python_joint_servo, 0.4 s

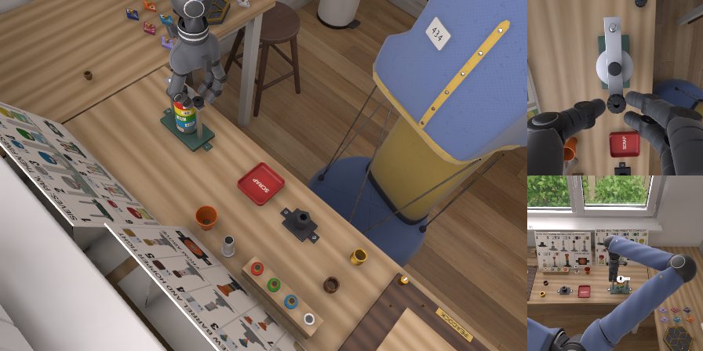R joints 128 39 -128 120 -66 19 -27, 666 -229 920, -1 0 -100, -98 -20 1, 25, tips 0 -25 177, 15 23 178, -15 24 178. Torso joints 560. Base. Camera 894 359 1621, -33 -41 -85, -87 48 11
arm.servo_j([2.241, 0.679, -2.234, 2.087, -1.151, 0.340, -0.464])
arm.gripper.move(0.025)
arm.move_thumb(0.000, -0.025, 0.177)
arm.move_index(0.015, 0.023, 0.178)
arm.move_middle(-0.015, 0.024, 0.178)
torso.move(0.560)
base.move(0.000, 0.000, 0.000)

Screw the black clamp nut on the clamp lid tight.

arm.servo_j([2.276, 0.654, -2.287, 2.093, -1.104, 0.351, -1.224])
arm.move_thumb(0.000, -0.024, 0.177)
